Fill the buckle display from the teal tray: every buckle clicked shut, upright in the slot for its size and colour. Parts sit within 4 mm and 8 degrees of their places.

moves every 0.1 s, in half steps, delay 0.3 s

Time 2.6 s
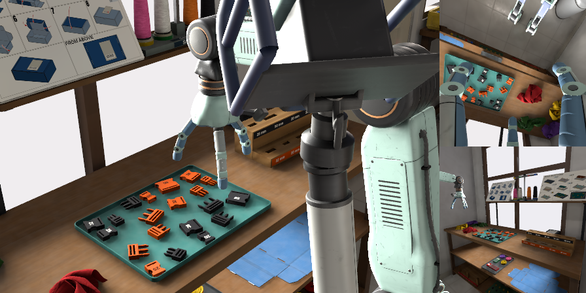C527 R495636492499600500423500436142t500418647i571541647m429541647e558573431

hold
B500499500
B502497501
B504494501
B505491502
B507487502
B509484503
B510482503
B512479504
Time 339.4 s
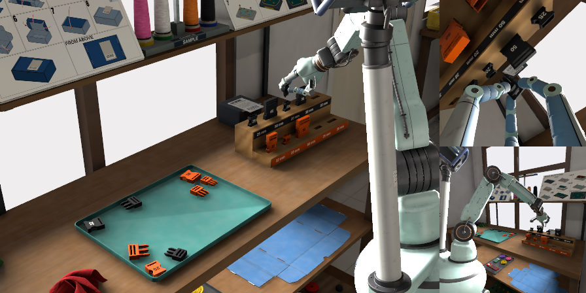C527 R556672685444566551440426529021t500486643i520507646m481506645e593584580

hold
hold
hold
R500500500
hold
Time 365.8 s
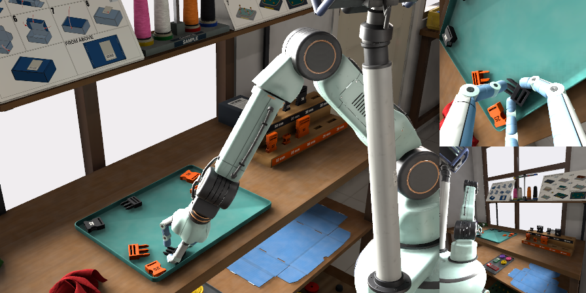C527 R470716526456586526573551455030t500480644i522509645m477510645e546594532

R520454547487530501500
R526458565479542497500
R531464577473550494500
R533470580471554494500
R533474580472556495500
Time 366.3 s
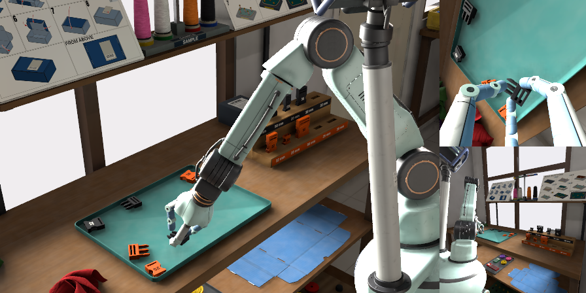C527 R473707532458587526564549440030t500480644i522509645m477510645e553589536

R534474582470556497500
R536476583469556498500
R534478582470556502500
R534478582470554505500
R536478583468554506500
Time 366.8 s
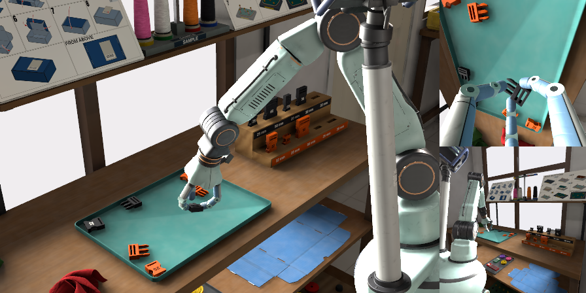C527 R482699555474595518524524406029t500480644i522509645m478510645e563583546

R536480583470556508500
R536480583471556509500
R539482583471556512500
R539482583474556515500
R537482582475554517500
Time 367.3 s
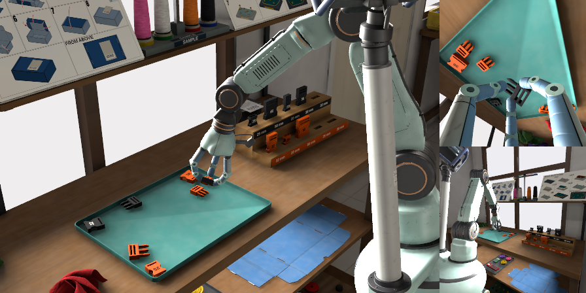C527 R491693578474596503472495404029t500480644i522509645m478510645e573580554

R537482582476554518500
R537484585476556521500
R537486582479554524500
R539486580481554524500
R537484582483554526500
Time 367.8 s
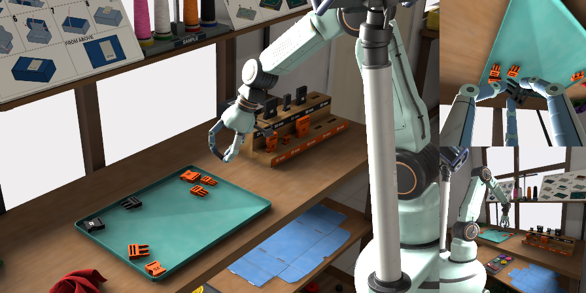C527 R500688599460592496435469431029t500480644i522509645m478509645e580578559

R537486582484552527500
R539488580487552528500
R537488579488554529500
R536488580491554529500
R536488580491552529500
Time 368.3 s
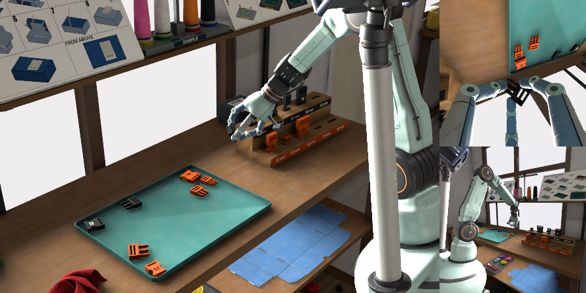C527 R511684624438578507422440481029t500480644i522509645m478509645e584578563

R537492579494552529500
R536492580495552528500
R533496577495552528500
R530500567497550527500
R521504548499544523500
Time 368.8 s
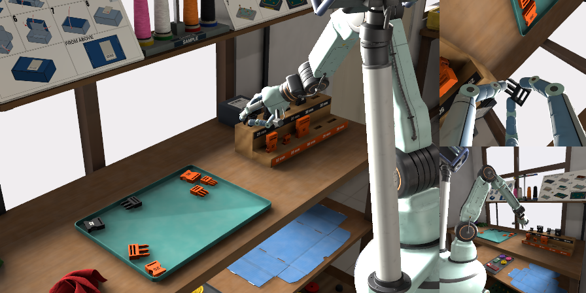C527 R521681647429561535443421523029t500480644i522509645m478509645e586580568

R511508528498532515500
R504506510498518507500
R500500503500506503500
hold
hold
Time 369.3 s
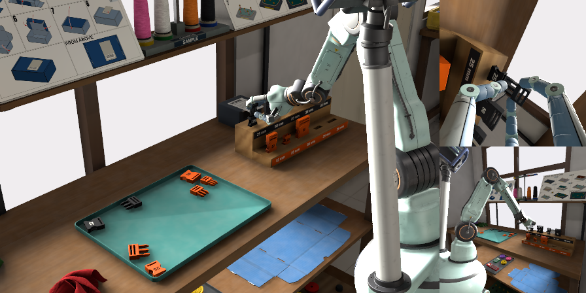C527 R527682661436550558472414542029t500480644i522509645m478509645e585582573

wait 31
R500502500
R497506500
R497510500
R498512501
R500512500
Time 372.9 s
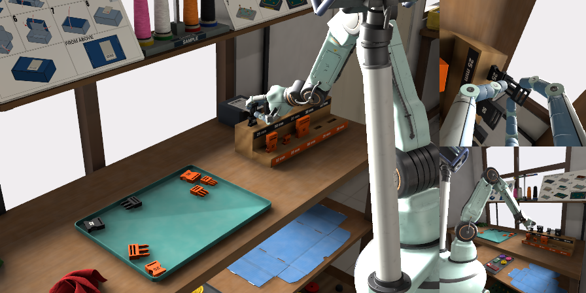C527 R527681661436549559473414543029t500480644i522509645m478509645e585582573

R500512500
R500512500
R500512500
R500510500499498498500
R499508498491498492500
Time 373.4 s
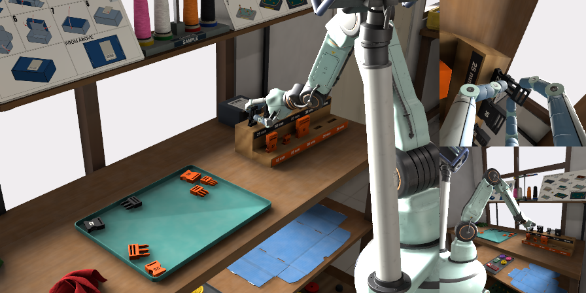C527 R527684661436549559473414543029t500480644i522509645m478509645e584584575

R499506498484498485500
R500506500481498482500
R501506502480498483500
R500506503481498485500
R500508503484498485500
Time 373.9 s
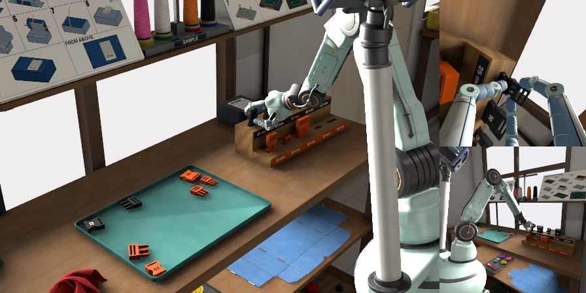C527 R527687661439556555467418547029t500480644i522509645m478509645e583584575

R500506500491500489500
R502498499496500495500
R500494500
hold
hold
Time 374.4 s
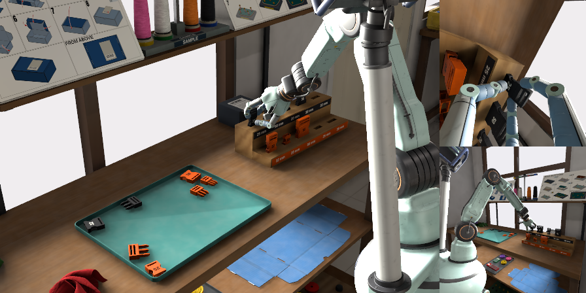C527 R527689661446571546457431557030t500480644i522510645m478511645e583584575

hold
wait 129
R500502500
R500506500
Rt500498501i494500498m506500498
Rt500493502i500503500m500503500
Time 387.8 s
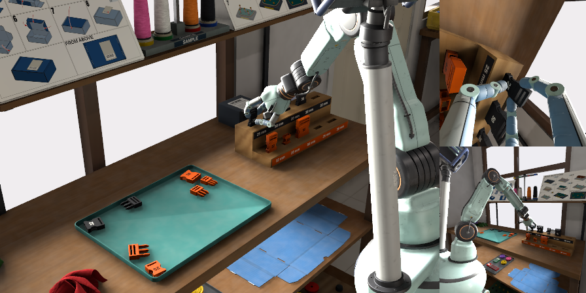C527 R527688661447572545456431558030t500480644i522509645m478510645e584583574

Rt500490502i503505501m496504501
Rt500492502i504505501m496504501
Ri503504501m496503501
R500498500i502502500m499502500
R500486500503500500500t500499500
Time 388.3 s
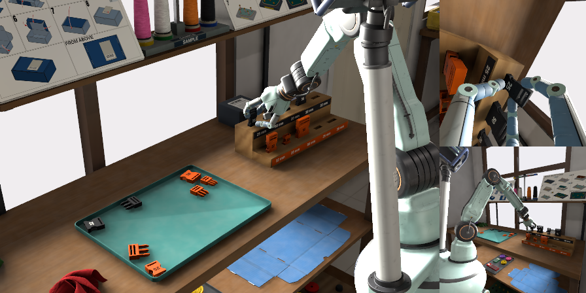C527 R527689661447572545456431558037t500474646i524512646m476513646e583584575

R502470499504500502500
R500446494508498503500i500499500
R495428488513494502500
R480448456510480496500m500499500
R462478424508462488500t500499500i500501500m499500500
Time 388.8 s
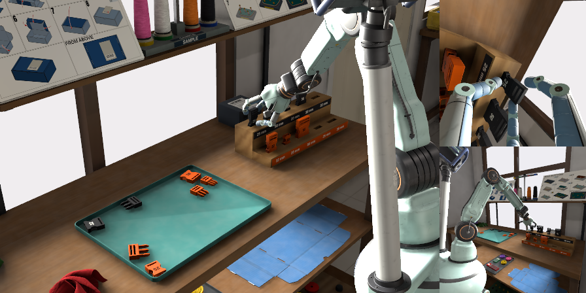C527 R527686661446571546457430557046t500470647i527516646m474516646e584582573

R456500411507450481500
R456508408507446478500
R456512408504444478500
R455514406504442478500
R456516411507444478500
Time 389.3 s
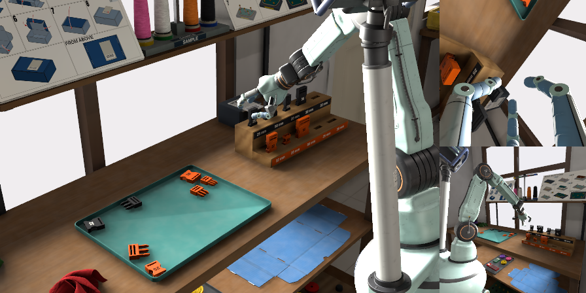C527 R520675647440571538440429537046t500469647i527516646m473516646e588577561

R455516409507442478500i500499500
R453516408507442478500
R455518409507442478500
R455518409510442478500
R453520408511440479500
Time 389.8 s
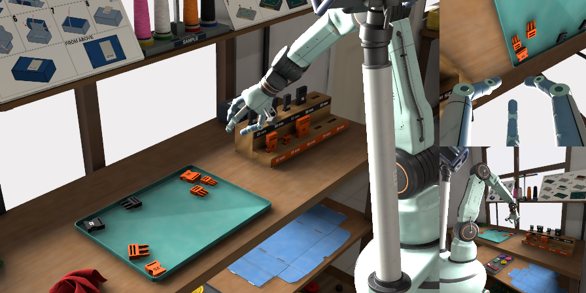C527 R508679621443581512418444493047t500469647i527516646m473516646e587576558

R453520408511440479500
R455520406513442481500
R455520406515442481500
R455522409517442483500
R453522408518442484500
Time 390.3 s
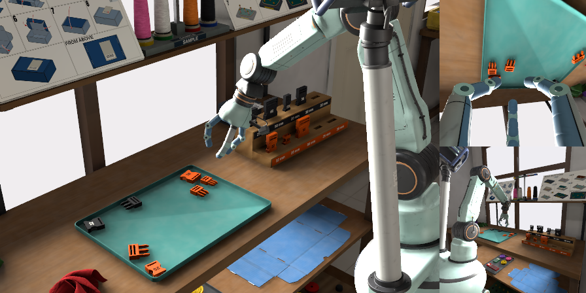C527 R498684597458591495424462448047t500469647i527515646m473516646e580578557

R455522406521442484500
R455524406522444486500
R455524406523444487500
R456526405526444490500
R456526405527446492500
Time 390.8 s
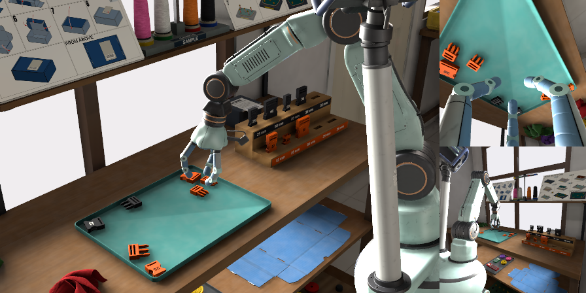C527 R484690569480598494465487407047t500469647i527515646m473516646e568582554

R458528407530446492500
R458530407532448494500
R458530407533448495500
R459532408534448497500
R463534415535452501500
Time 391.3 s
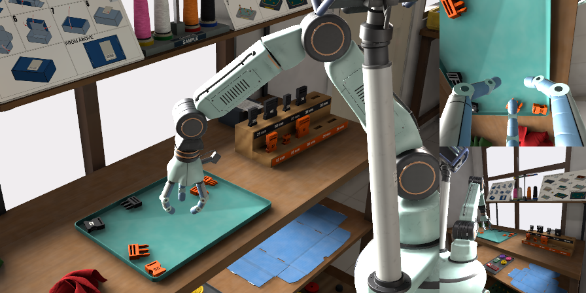C527 R474697546489599510511511401047t500469647i527515646m473516646e553589543

R469534426535456501500
R479528449531464502500
R489522472525474502500
R496512490514486501500
hold
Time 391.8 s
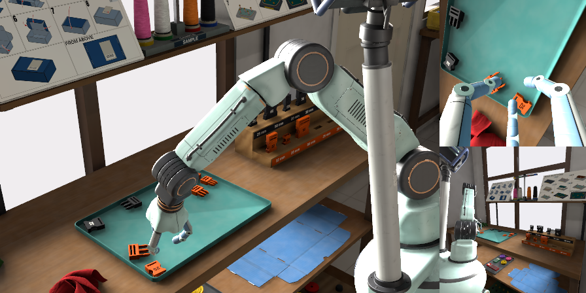C527 R463706520480590538557542430047t500469647i527515646m473516646e541600525

hold
hold
hold
R501508502
R503514503499500498500
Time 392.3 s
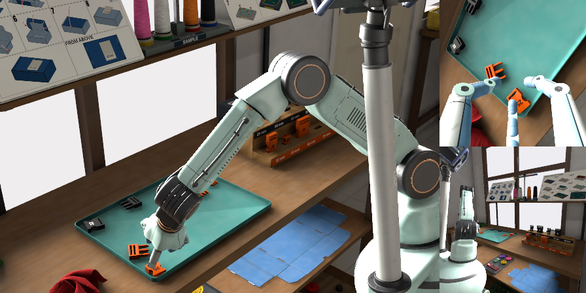C527 R461709516474585545565550443047t500469647i527515646m473516646e539603520

R501512502
R501508502
R501504502
R501504507
R502502511m499501501
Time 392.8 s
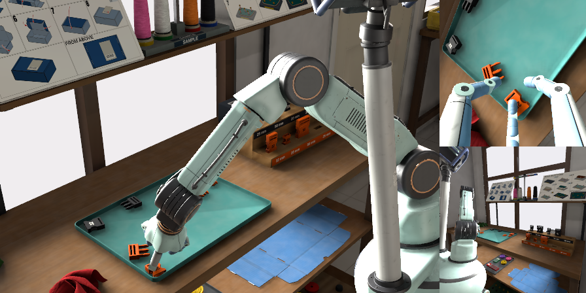C527 R461711517474586545565549443046t500469647i527515646m473515646e538604521

R503502519
R504502529m499503502
R506502534
R505502530
R504500523m498504501
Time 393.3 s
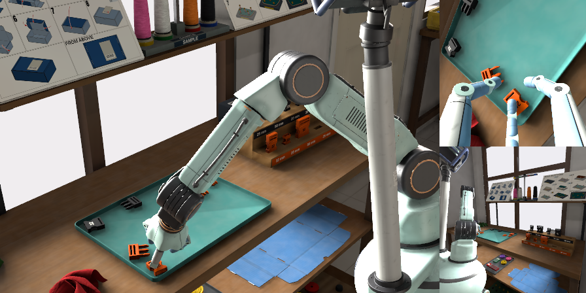C527 R462712520474586545565549443045t500469647i527515646m474514646e538603522

R501490513m498504501
R500480500500500500500m498504501
R496484477495500507500m499501500
R493496461489500515500m500499499
R494508466488500516500m501498499
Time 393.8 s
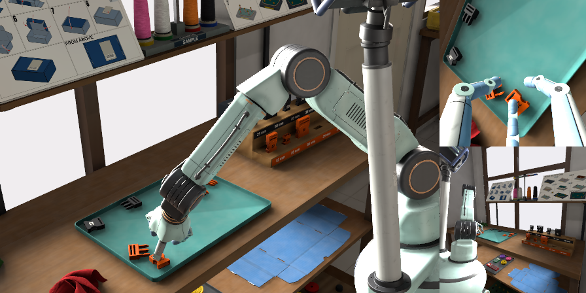C527 R463710525474586544565549443047t500469647i527515646m473517647e540601526

R496514477489498515500
R498510489
R500504497497500503500
hold
R500500500
